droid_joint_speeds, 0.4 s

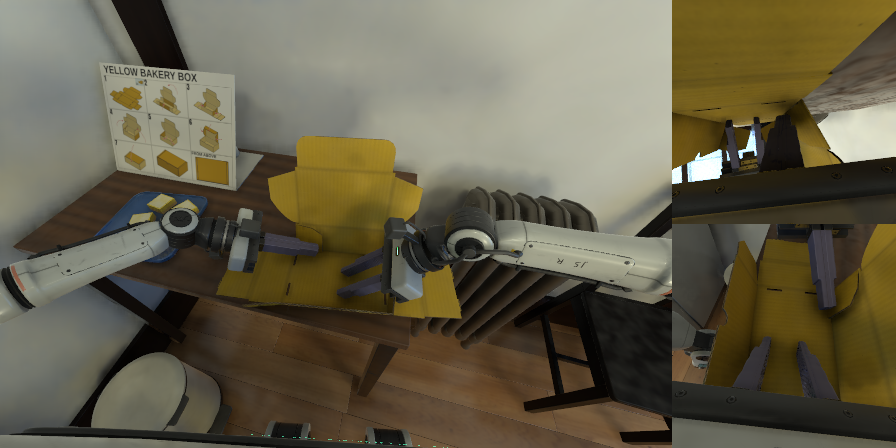R joints 70 45 -92 115 -99 42 -17, 400 -6 800, 9 65 -75, 99 -13 0, 40. L joints 47 53 -70 94 133 -40 97, 471 75 810, 15 -90 -40, 99 16 0, 0. Torso joints 301. Base. Head 3 49. Camera 147 4 1268, 66 3 -75, 5 -100 0

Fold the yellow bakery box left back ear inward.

[0.00, 0.00, 0.00, 0.00, 0.00, 0.00, 0.00, 0.69, -0.01, 0.02, 0.02, 0.00, 0.01, -0.02, -0.01, 1.00, 0.000, 0.000, 0.000, 0.000, 0.00, 0.00]
